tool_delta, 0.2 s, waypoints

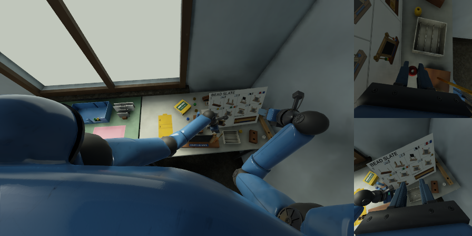R 436 489 317, 12 74 66, 99 -1 -17, 34. L 301 811 367, 48 88 -1, -1 0 -100, 24. Base. Camera 868, 0 87 50, 100 0 0

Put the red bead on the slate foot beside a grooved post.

R500500500 L500497491500500500496 B500500500
